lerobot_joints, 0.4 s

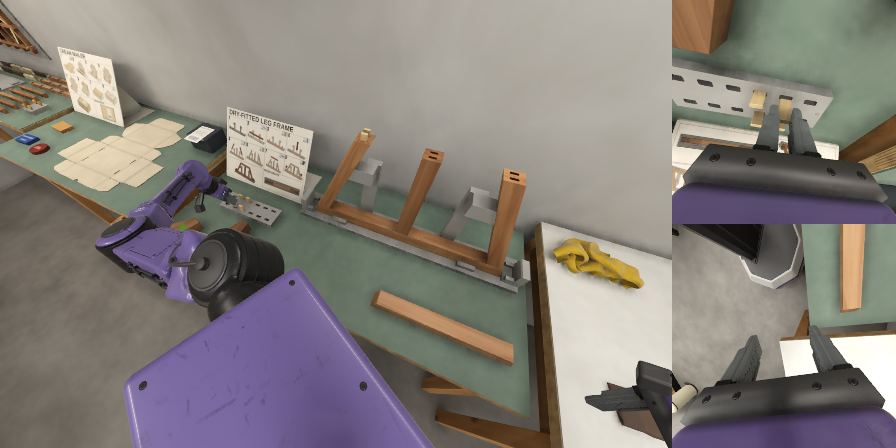R joints 121 63 60 118 79 110 -104, 390 -244 282, -26 5 -97, 86 47 -20, 68. L joints 117 131 58 66 -72 -66 -17, 136 802 65, 31 16 -94, -47 88 0, 18. Torso joints 756. Base. Head 52 54. Camera 95 59 743, 36 46 -81, 79 -62 0
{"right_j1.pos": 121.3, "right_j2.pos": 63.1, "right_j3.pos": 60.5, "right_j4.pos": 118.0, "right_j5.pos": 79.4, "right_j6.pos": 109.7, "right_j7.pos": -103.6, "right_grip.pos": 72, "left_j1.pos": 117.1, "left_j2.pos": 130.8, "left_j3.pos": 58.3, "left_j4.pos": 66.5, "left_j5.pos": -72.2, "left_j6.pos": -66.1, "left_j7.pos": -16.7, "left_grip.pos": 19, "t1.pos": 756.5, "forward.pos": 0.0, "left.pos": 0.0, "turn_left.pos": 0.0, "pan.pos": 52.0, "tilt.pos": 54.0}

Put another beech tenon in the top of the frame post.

{"right_j1.pos": 121.2, "right_j2.pos": 63.2, "right_j3.pos": 60.5, "right_j4.pos": 117.9, "right_j5.pos": 79.4, "right_j6.pos": 109.6, "right_j7.pos": -103.6, "right_grip.pos": 72, "left_j1.pos": 104.8, "left_j2.pos": 135.0, "left_j3.pos": 69.3, "left_j4.pos": 88.9, "left_j5.pos": -68.8, "left_j6.pos": -75.4, "left_j7.pos": 1.0, "left_grip.pos": 0, "t1.pos": 756.8, "forward.pos": 0.0, "left.pos": 0.0, "turn_left.pos": 0.0, "pan.pos": 52.0, "tilt.pos": 54.0}
